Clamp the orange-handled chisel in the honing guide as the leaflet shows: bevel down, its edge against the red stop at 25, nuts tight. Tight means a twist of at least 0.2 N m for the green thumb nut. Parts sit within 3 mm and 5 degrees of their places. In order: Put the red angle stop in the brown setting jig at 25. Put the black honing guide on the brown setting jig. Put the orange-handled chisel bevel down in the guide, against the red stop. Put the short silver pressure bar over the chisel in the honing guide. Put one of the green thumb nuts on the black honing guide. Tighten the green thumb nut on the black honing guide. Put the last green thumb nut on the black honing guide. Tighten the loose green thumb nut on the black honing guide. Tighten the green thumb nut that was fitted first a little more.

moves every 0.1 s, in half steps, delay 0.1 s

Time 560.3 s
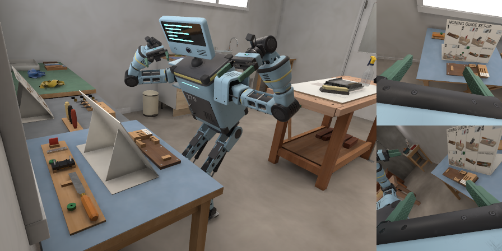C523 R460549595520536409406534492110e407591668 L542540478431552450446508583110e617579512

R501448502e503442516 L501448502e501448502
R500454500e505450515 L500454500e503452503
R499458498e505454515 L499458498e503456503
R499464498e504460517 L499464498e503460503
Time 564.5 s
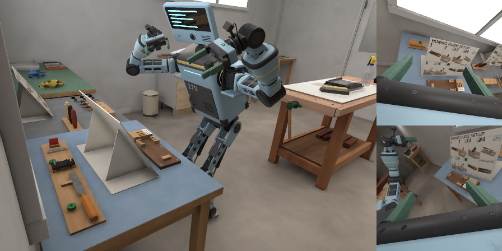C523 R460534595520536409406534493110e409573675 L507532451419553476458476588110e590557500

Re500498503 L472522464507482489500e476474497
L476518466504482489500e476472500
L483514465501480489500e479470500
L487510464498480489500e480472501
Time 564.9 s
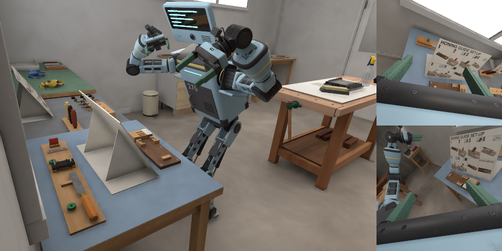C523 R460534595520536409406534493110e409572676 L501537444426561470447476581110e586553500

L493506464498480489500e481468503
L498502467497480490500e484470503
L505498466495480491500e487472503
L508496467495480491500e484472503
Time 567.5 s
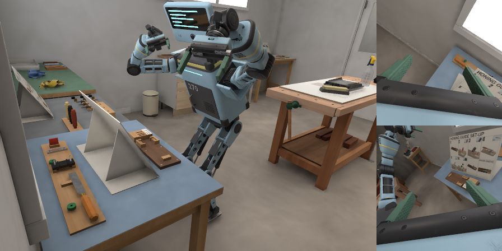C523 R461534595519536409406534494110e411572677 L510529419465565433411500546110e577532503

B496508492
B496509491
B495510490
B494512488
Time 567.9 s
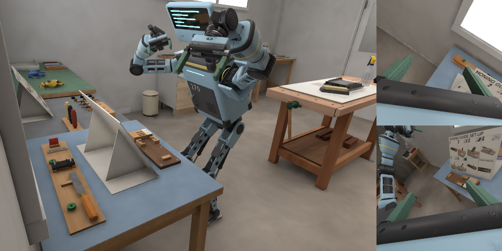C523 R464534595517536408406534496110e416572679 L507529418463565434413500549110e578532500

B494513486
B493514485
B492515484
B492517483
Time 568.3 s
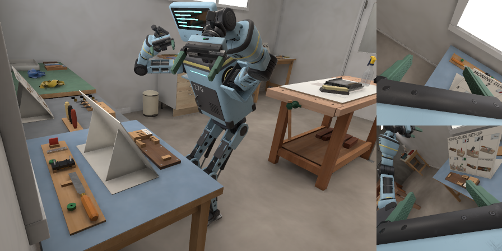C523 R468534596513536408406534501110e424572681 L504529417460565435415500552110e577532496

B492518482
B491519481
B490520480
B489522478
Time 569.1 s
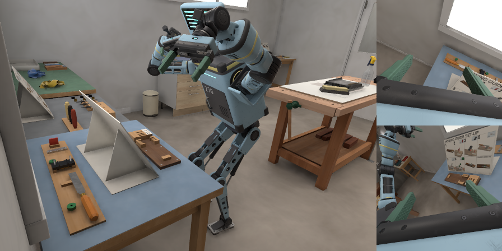C523 R480534596501536407407534512110e445572686 L494529414453565441422500562110e577532484

B487527472
B487528472
B486529471
B486530470
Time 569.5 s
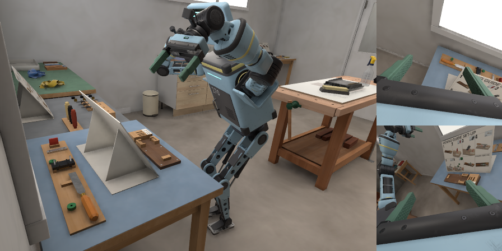C523 R488534596493536407408534520110e461572688 L487529413448565445427500569110e575532476

B486531469
B485532468
B485532467
B485533466
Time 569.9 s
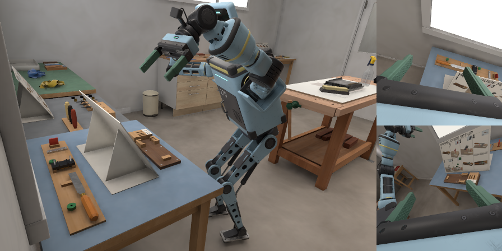C523 R499534594483536408411534530110e484572689 L477529413442565451435500576110e572532464

B484534466
B484535465
B484536464
B483536463
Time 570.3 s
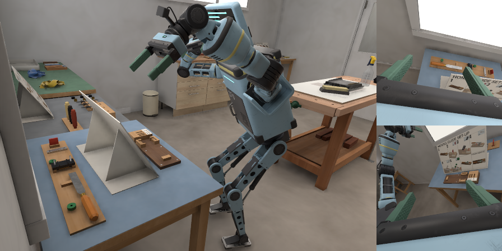C523 R509534591473536411415534539110e504572687 L468529413437565457444500583110e567532454

B483537463
B483537462
B482538462
B482539461
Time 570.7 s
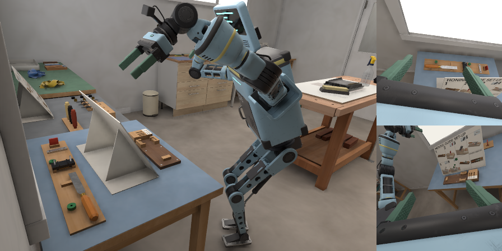C523 R519534587463536414420534549110e526572682 L458529415432565465454500589110e562532444

B482539461
B482540460
B482540459
B481541459
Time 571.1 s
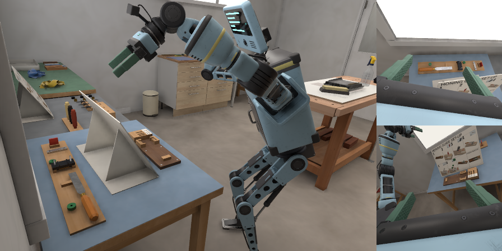C523 R530534581453536419426534558110e548572675 L448529418429565474465500594110e554532434

B481541459
B481541459
B481541459
B481542458
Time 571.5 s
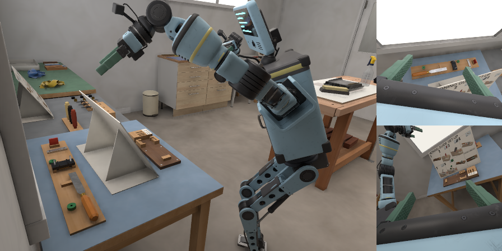C523 R539534574444536425433534566110e564572667 L440529421426565482476500597110e548532427

B481542458
B481541458
B481542458
B481542458
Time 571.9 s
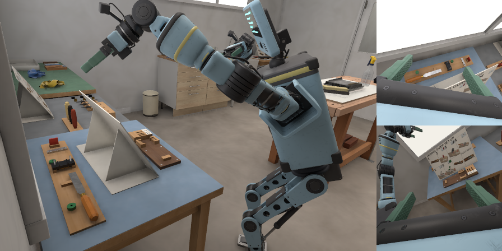C523 R549534565434536434443534575110e590572651 L429529428424565492490500600110e536532417

B481542458
B481542458
B481542458
B481541458
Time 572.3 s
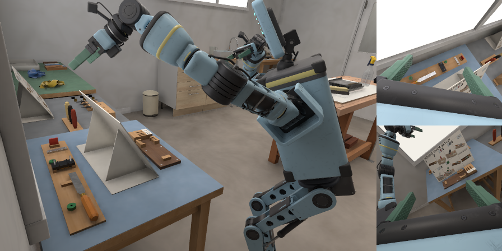C523 R557534555426536443454534582110e609572635 L420529434424565502503500600110e525532410

B481541458
B482541459
B482541459
B481541459
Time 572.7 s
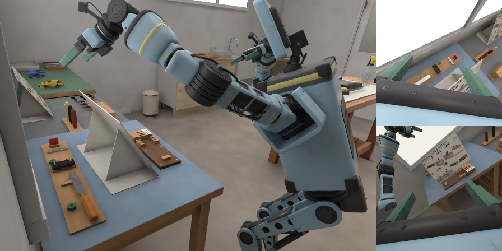C523 R563534544419536453464534587110e625572617 L412529442425565512516500599110e513532404

B481540460
B482540460
B482540460
B482539461
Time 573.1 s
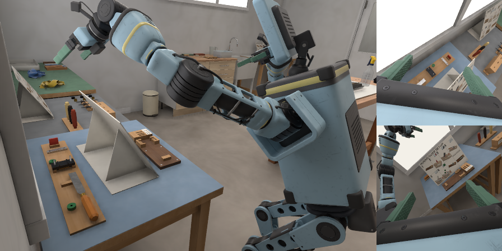C523 R568534534415536462474534590110e636572603 L407529449427565520526500596110e504532401

B483538461
B483538462
B483537462
B483537463
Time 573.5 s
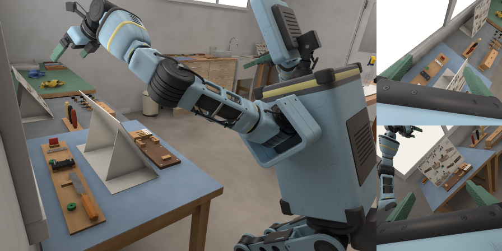C523 R572534522411536473486534593110e649572579 L400529459430565530539500592110e489532399

B483536464
B483535465
B484534465
B485534466
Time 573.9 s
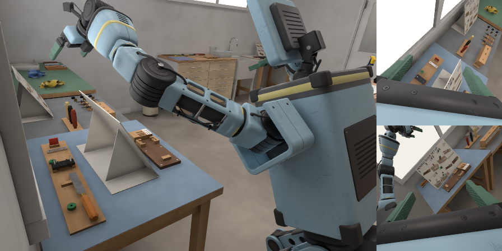C523 R574534511408536483496534594110e657572559 L397529467434565537549500587110e479532398

B485533466
B485532467
B485532468
B486531470
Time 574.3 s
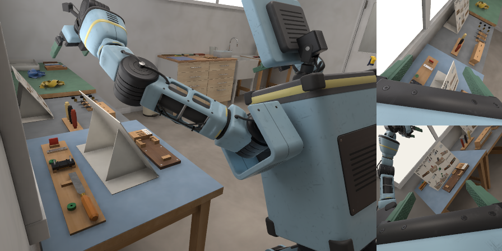C523 R575534502407536493506534594110e662572541 L394529476438565544557500582110e468532398

B486529471
B486528471
B487527472
B488526473
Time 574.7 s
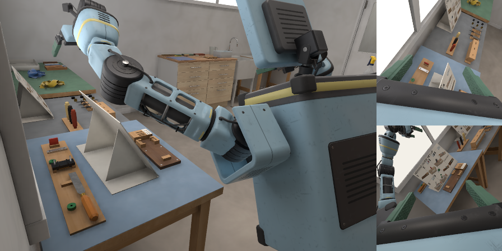C523 R575534493407536501514534593110e665572524 L392529483442565549564500577110e459532399

B488525475
B488524476
B489523477
B490522477
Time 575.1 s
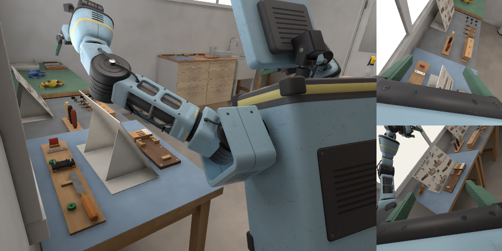C523 R574534486407536507520534592110e667572513 L391529489445565553569500572110e454532400

B490521478
B490520480
B491519481
B492518483
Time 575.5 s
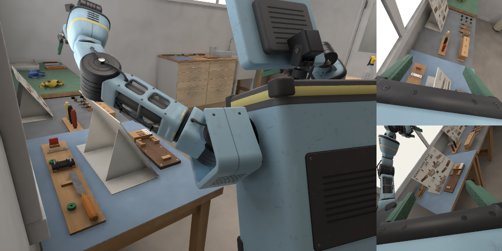C523 R573534479408536514527534590110e667572498 L391529495449565556574500567110e446532403

B492516484
B493515485
B494514486
B494512487
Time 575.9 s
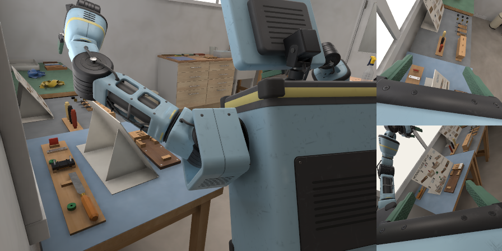C523 R572534475408536518531534589110e667572489 L391529499452565559577500564110e441532404

B494511488
B495510490
B496509491
B496507493
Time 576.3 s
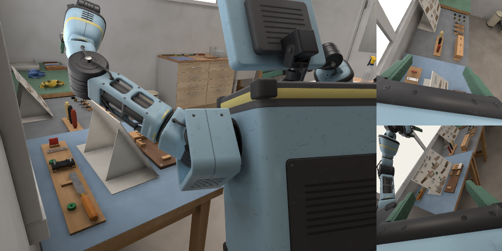C523 R571534472409536521534534588110e667572484 L391529502453565560579500561110e439532405

B497506494
B498505495
B498503496
hold
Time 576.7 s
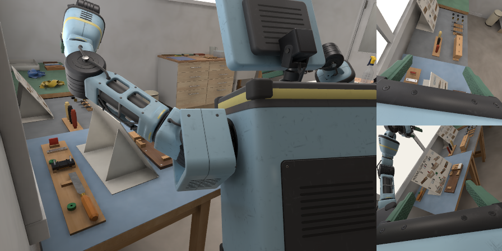C523 R571534471409536522535534587110e666572480 L391529503455565561580500560110e437532406

B500501500
hold
hold
hold
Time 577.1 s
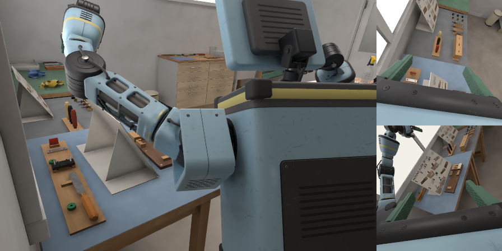C523 R570534471409536522535534587110e666572480 L391529503455565561580500560110e437532406

hold
E502500
E518503
E547507
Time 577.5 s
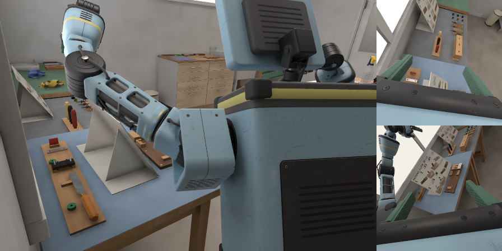C523 R570534471409536522535534587110e666572480 L391529503455565561580500560110e437532406

E581512
E609516
E622518
E618518
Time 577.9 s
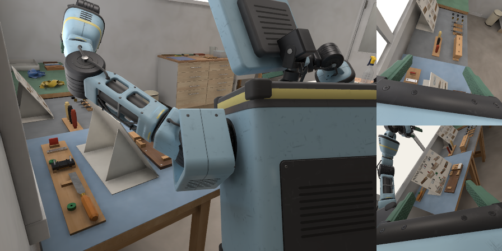C523 R570534471409536522535534587110e666572480 L391529503455565561580500560110e437532406

E597514
E563509
hold
hold
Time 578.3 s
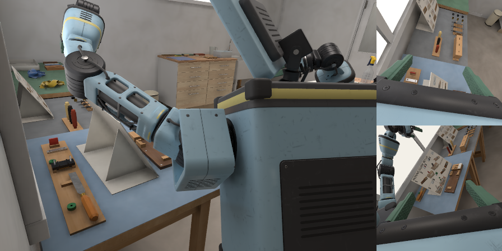C523 R570534471409536522535534587110e666572480 L391529503455565561580500560110e437532406

hold
hold
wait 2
L484514494500500500482
L465530484500500500460
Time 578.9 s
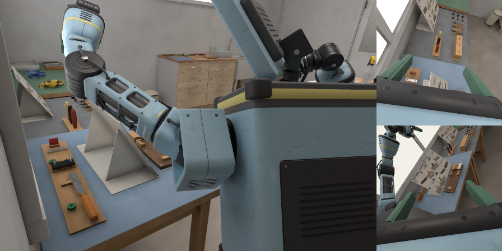C523 R570534471409536522535534587110e666572480 L391529503455565561580500560110e437532406

L445548477500500500460
L434558478503502501470
L426564483
L423564491
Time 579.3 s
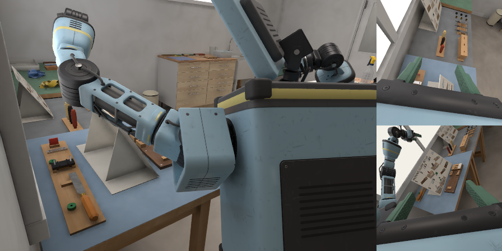C523 R570534471409536522535534587110e666572480 L380539499455565562581500559066e433537402

L429570495
L438578496
L452588494
L469594493
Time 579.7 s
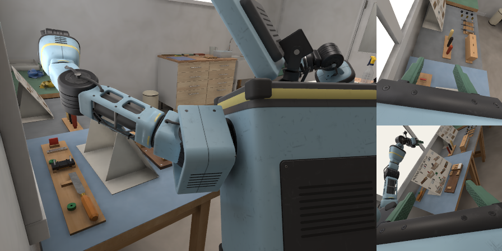C523 R570534471409536522535534587110e666572480 L363557498455564562581500559065e432546404

L482598492
L489600494
L491602495
L493602494e493530483
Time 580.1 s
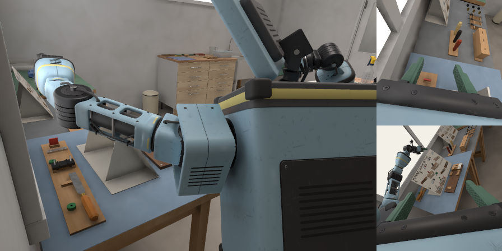C523 R570534471409536522535534587110e666572480 L359579496455564562581500559065e429555400

L493602494e497526488
L492600492
L493600494
L493594494
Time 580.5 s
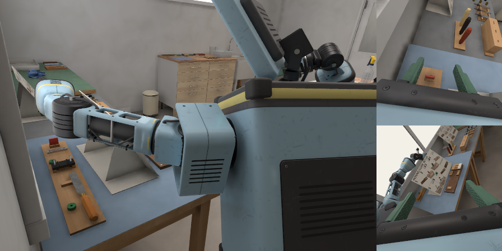C523 R570534471409536522535534587110e666572480 L358598495455564562581500559065e428560399

L494572496
L496550495
L499526498
hold
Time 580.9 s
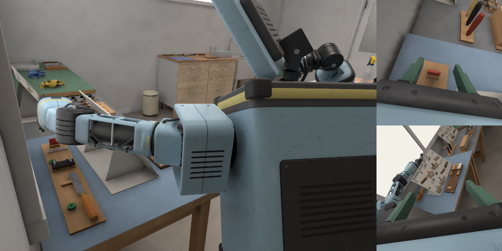C523 R570534471409536522535534587110e666572480 L357615494455564562581500559065e429566401

L500500500
hold
L500502500500500500489
L496518500
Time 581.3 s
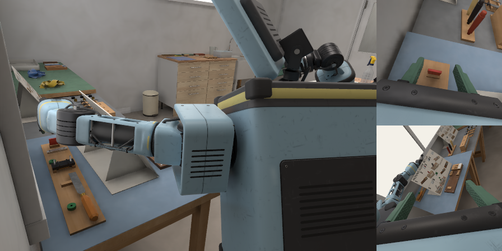C523 R570534471409536522535534587110e666572480 L356616494455564562581500559056e429566401

L493536499500498500496
L494540500
L496538502
L498534501
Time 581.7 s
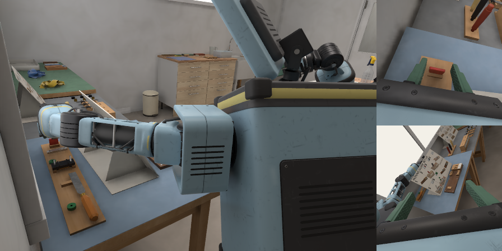C523 R570534471409536522535534587110e666572480 L355623494454564562580500560052e430569403

L500530500
L500518500
hold
hold
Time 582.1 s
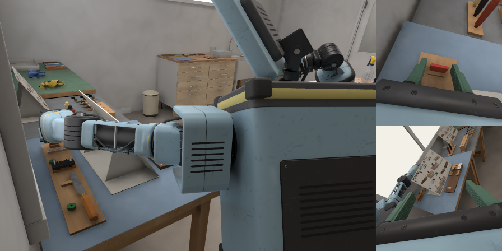C523 R570534471409536522535534587110e666572480 L355628494454564562580500560052e431573405

L502500499500500500460
L502500499500500500460
L500500500500500500460
L498500501500500500490
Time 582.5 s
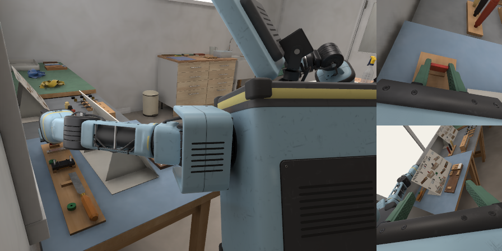C523 R570534471409536522535534587110e666572480 L355628494454564562580500560035e430573405

L500500500499500498490
L500500500500500500490
L500500500
hold
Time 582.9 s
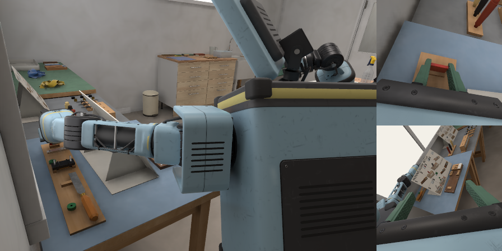C523 R570534471409536522535534587110e666572480 L355628494454564562580500560035e431573405

hold
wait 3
L500478500
L502452499
L504428500
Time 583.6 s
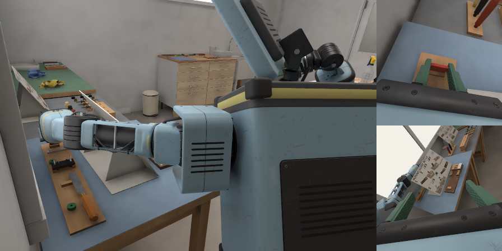C523 R570534471409536522535534587110e666572480 L355625494454564562580500560035e430570403

L510414502499504498500
L514402503
L514396503500504500500
L514396503500504500500e498460484
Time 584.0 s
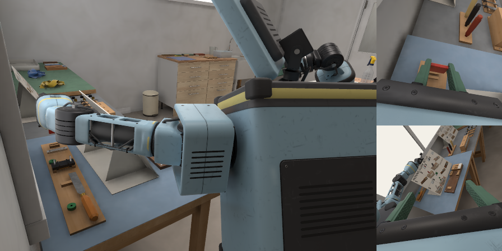C523 R570534471409536522535534587110e666572480 L358605495456564562581500558035e428562398

L514396503500504500500e500462489
L514394503500504500500e500464496
L514396503500506500500
L519394505500506500500
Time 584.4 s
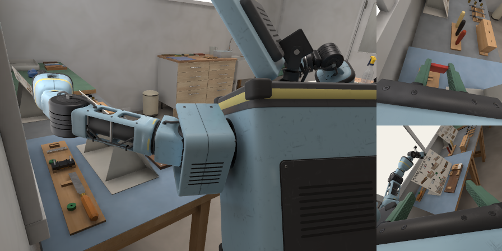C523 R570534471409536522535534587110e666572480 L360585495457564564583500556035e428556397

L525398507500506500500
L534400510500506500500
L545406514500508500500
L558414519500512500500
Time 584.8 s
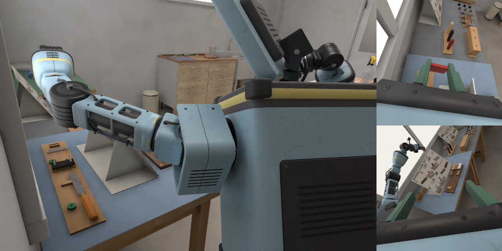C523 R570534471409536522535534587110e666572480 L366563496460564566586500552035e429549399

L569424525500514500500
L579438528500514500500
L589450532500514500500e508476503
L596462533500516500500e507478501
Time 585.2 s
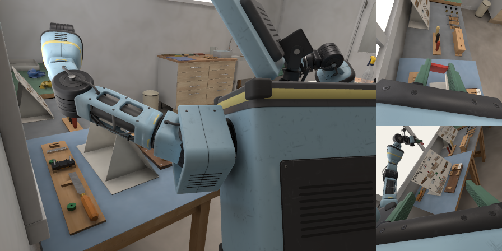C523 R570534471409536522535534587110e666572480 L383544502468564570591500542035e432541401

L599474535500518500500
L600484536499518498500
L602490537499518498500
L602492537500518500500
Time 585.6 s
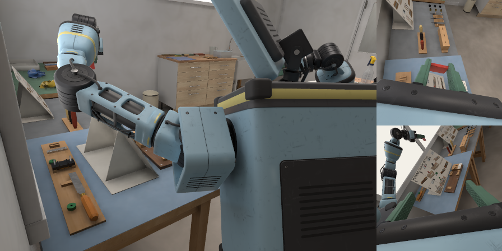C523 R570534471409536522535534587110e666572480 L405539509477564573595500530035e433539403

L602492536500518500500
L601492534500516500500e512484519
L594492532500516500500
L574492528500514500500
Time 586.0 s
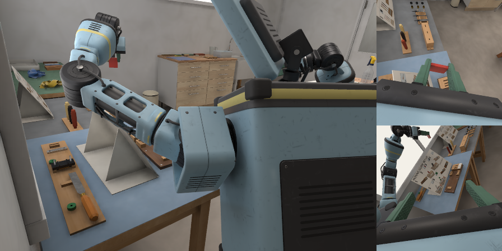C523 R570534471409536522535534587110e666572480 L425538516485564575598500520035e435537406

L552498520499508498500
L525500509499504498500
L508500503500502500500
hold
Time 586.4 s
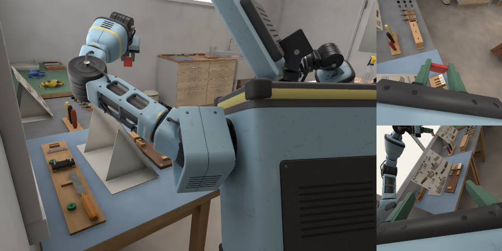C523 R570534471409536522535534587110e666572480 L437537520491565576599500512035e437535410

hold
B500500501
B501497506
L499500498 B502493517
B503488530
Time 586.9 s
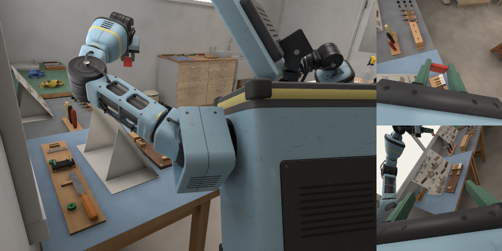C523 R570534471409536521534534588110e665572483 L435537519490564576599500514035e437535407

B504484542
B505480552
B506477560
B508474567
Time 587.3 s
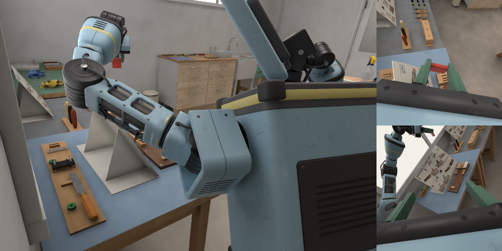C523 R565534473407536511524534591110e658572494 L426537505481564574597500525035e440535395

B508472572
B509471576
B509471576
B508471574
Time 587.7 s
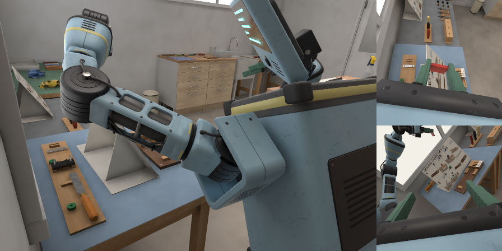C523 R554534475407536488501534594110e636572521 L411536472463564567588500548035e453535367

B508473571
B508475566
B506478558
B505481549
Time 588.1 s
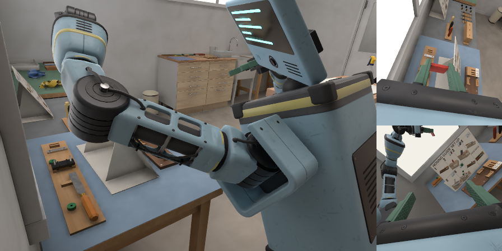C523 R544534475412536469481534592110e616572536 L405536442450564558576500565035e467535348

B504485539
B503489528
B501494515
hold
